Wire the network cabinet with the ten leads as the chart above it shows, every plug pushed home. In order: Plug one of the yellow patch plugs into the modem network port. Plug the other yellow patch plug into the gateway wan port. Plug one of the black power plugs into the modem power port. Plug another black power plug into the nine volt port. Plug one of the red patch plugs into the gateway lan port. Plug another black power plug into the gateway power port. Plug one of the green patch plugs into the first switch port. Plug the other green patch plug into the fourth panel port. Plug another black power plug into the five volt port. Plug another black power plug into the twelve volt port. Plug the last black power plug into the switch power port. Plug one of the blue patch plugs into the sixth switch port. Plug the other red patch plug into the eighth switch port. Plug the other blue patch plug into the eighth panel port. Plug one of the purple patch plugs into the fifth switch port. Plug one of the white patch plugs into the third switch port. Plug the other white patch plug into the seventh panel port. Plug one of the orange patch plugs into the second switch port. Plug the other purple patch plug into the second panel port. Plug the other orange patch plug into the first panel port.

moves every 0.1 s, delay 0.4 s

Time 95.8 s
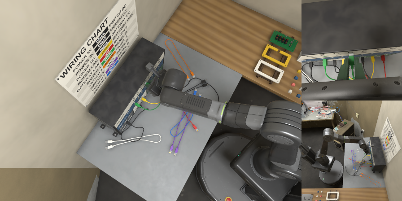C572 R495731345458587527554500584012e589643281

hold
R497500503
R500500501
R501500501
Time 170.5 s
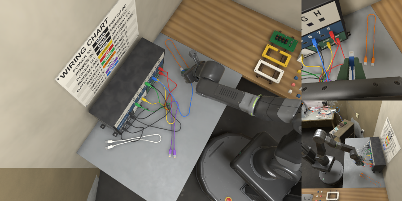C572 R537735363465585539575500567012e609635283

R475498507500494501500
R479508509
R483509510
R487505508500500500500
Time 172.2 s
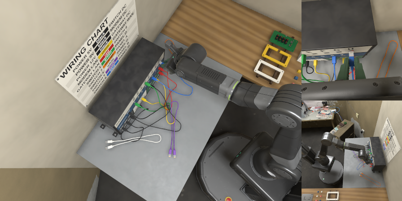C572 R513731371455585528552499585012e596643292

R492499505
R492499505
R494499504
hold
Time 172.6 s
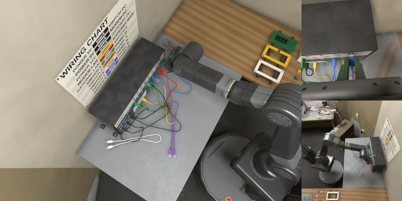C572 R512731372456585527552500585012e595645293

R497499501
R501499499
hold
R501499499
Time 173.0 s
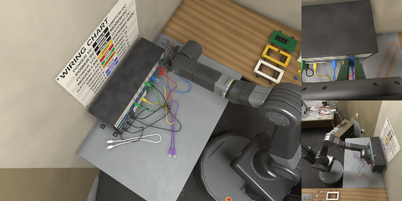C572 R511731373456586527552500585012e594645294

hold
hold
R501499499500500500511
hold
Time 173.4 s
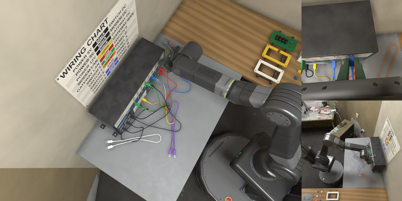C572 R511731373455585528552499585012e595644293

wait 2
R503495497
R507487494
R511482483500499500500
R513483467500497500500
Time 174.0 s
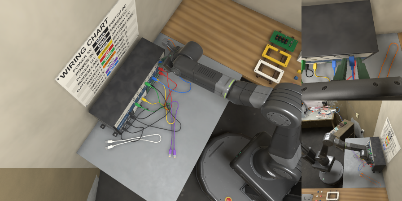C572 R511731373455585528552499585023e595644293

R511488454500491500500
R508495447500483500500
R506501446499477499500
R505504448499473498500
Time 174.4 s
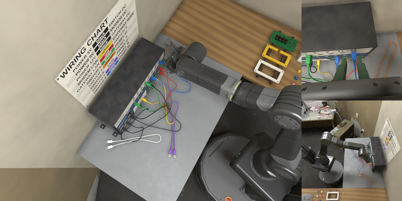C572 R515725365454585527551499586023e601639287

R505506451499471498500
R505507453499470499500
R504509455500469499500
R504511457500468499500
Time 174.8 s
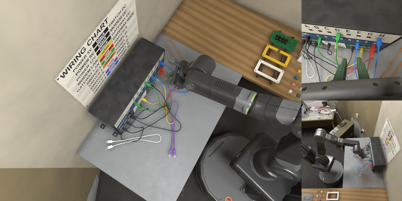C572 R517725343449585512522499598023e608634279

R504514459500468498500
R504516460500468498500
R504518461500467498500
R504519462500468499500
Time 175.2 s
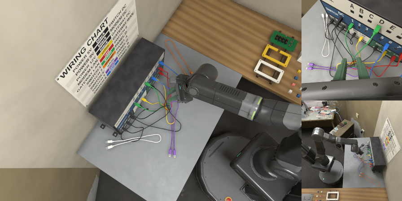C572 R519730321452586487472499596023e610633276

R504521462500469499500
R504523461500469499500
R504526461501470499500
R504528460501472499500
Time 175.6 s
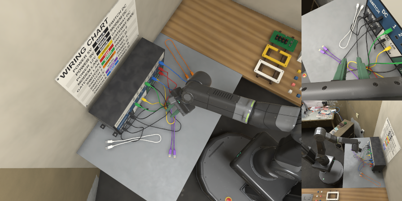C572 R520737307463588469435499576023e604635277

R505529459501475499500
R505530458501478499500
R505530463500484500500
R504531470500492500500
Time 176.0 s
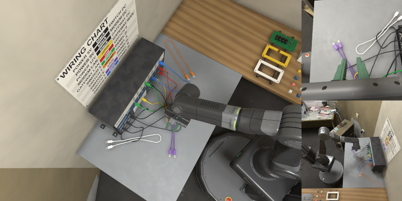C572 R521748290481589458409500541023e595639275

R503529480
R502524490
R501516497
R501506500
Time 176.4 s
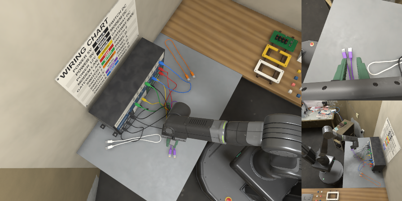C572 R522762274492589455402500518023e586643271

hold
hold
hold
hold
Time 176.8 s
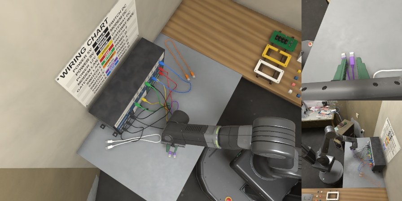C572 R522769271492589455402500518023e582646271

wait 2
R500502494499499501500
R499505487497500501496
R499508483497500501500
R499510484497500501500
R499513489
R500514497
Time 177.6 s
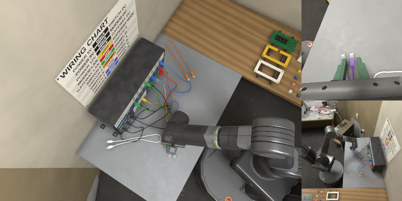C572 R522770269492588453402500517023e581647270

R502509504
R503503510
R503500512
R503500512
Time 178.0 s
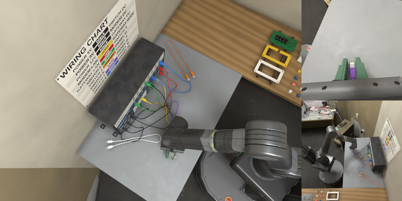C572 R521776264491587451402500517019e577649270

R503500512
R503500511500500500481
R502499506
hold
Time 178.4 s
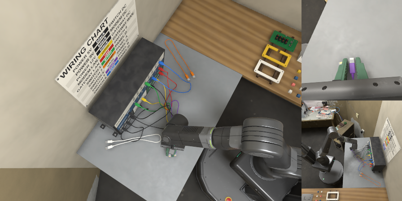C572 R522776268491587451402500517019e577650272

hold
hold
hold
hold
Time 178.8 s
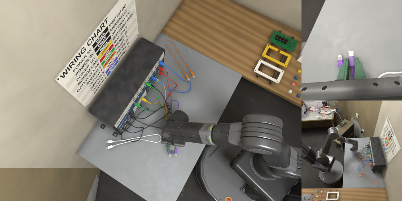C572 R522777271491587451402500517012e577650274

R501490500
R502479503
R503468513
R503464524500503500500
R503469533500513500500
R504479536500524500500
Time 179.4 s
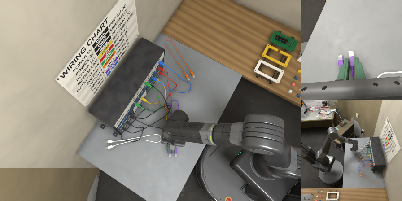C572 R522773272491587451402500518012e580648273

R505485534500530500500
R504487530500531500500
R504489527500532500500
R503490525500532500500
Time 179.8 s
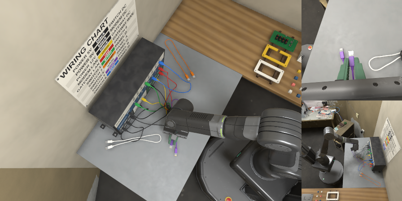C572 R524760286479587455409500541012e590642277

R503490524500532501500
R503490523501532500500
R503490523501532500500
R503490522500532500500
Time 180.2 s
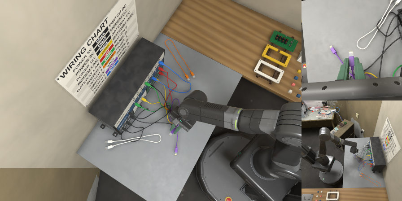C572 R525755298461586468438500578012e599637278

R503490523500532501500
R503490524500532500500
R503490525500533500500
R503489527501533500500
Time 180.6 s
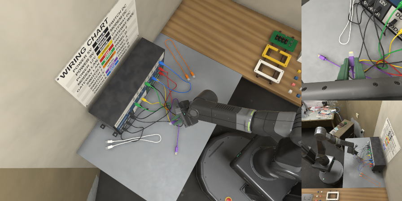C572 R526752307451586487475500597012e607634274

R503488529501531500500
R502487532501528501500
R499489533500520501500
R494492533500512500500
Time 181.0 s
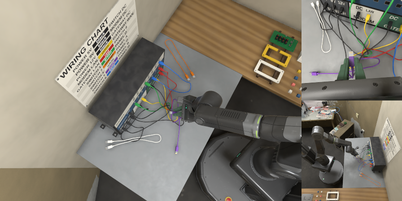C572 R527747318451586511523500597012e610632271

R486497531500506500500
R479501527
R474505523
R472507519
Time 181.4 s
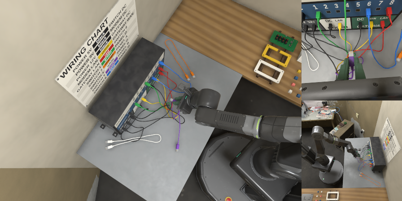C572 R526743332456586526551501586012e608633273

R475506515501500500500
R479504513
R482503511
R483503511
